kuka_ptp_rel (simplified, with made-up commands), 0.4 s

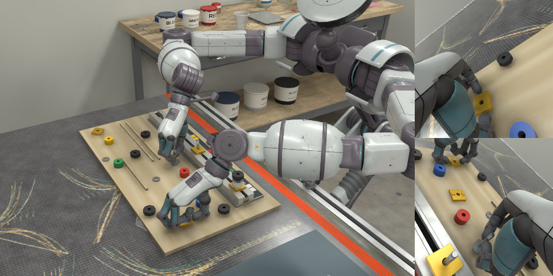R joints 123 39 -83 110 62 -66 46, 773 1 33, 4 2 -100, 87 49 4, 0, tips 24 46 132, 28 69 135, 9 54 87. L joints 134 53 -99 99 62 -59 54, 877 262 11, 5 0 -100, -100 2 -5, 25, tips 24 -27 133, 25 -91 135, 9 -54 93. Torso joints 270. Base. Camera 1296 1041 806, -45 -73 -52, -85 52 1

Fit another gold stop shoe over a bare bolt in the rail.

R: PTP_REL {A1 -0.02, A2 -0.02, A3 -0.01, A4 -0.07, A5 0.02, A6 0.03, A7 -0.04}
R: SET_middle({middle_x 0.0, middle_y 0.2, middle_z -5.0})
L: PTP_REL {A1 -0.02, A2 -0.04, A3 -0.01, A4 -0.07, A5 0.02, A6 0.03, A7 -0.03}
L: GRIP(16.7)
L: SET_thumb({thumb_x -0.1, thumb_y -4.9, thumb_z -0.4})
L: SET_index({index_x 1.0, index_y 8.0, index_z 0.7})
